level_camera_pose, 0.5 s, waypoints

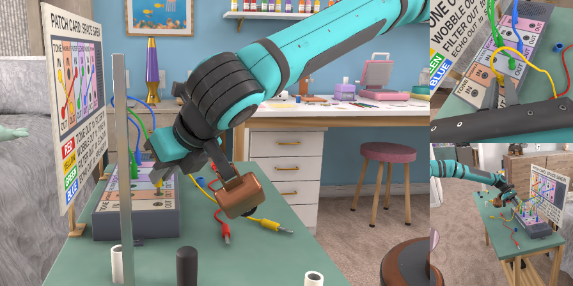R -93 212 624, -48 71 52, 73 0 68, 12. Camera 300, 0 24 97, 100 -1 0
R477553406452571552573500568012

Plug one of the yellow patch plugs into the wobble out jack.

R477560406452571551573500568000
